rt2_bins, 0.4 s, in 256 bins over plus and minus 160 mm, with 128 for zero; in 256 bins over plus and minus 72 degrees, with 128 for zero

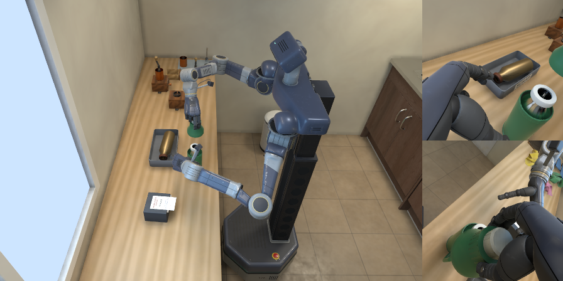R 446 -56 315, 1 -7 -100, -18 98 -7, 50, tips 15 15 124, 24 80 126, 6 80 126, -10 43 56, -22 42 51. L 485 115 222, -28 -67 -69, -91 41 -4, 96, tips 15 11 123, 24 -105 125, 6 -105 125, -10 -41 66, -21 -39 59. Base. Camera 415 1204 1346, -3 -74 -67, -100 1 3

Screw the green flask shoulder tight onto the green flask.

0 129 172 113 134 129 168 161 128 128 128 128 128 128 128 128 128 128 128 128 128 128 128 129 133 81 98 144 135 0 128 128 128 128 128 128 128 128 128 128 128 128 128 128 128 128 128 128
